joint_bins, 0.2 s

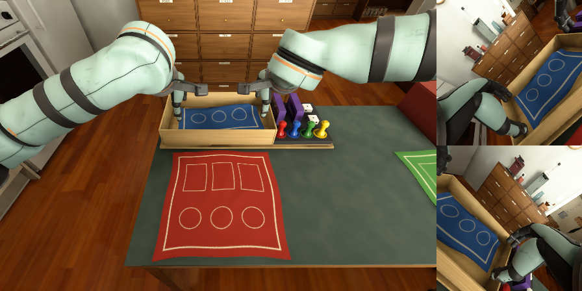R joints 132 57 -106 100 -131 67 -115, 665 -104 113, 13 0 -99, 99 0 13, 54, tips 13 6 104, 18 73 105, 3 73 105. L joints 92 46 -47 101 82 -113 100, 649 90 115, 11 -1 -99, -99 0 -11, 54, tips 13 -6 105, 18 -73 105, 3 -73 105. Torso joints 95. Base. Head 0 28. Camera 266 0 404, 67 0 -75, 0 -100 0

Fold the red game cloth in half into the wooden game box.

133 135 127 150 125 136 137 172 128 128 128 128 128 128 128 128 128 128 134 125 147 143 115 148 171 128 128 128 128 128 128 128 128 128 128 128 128 128 128 128
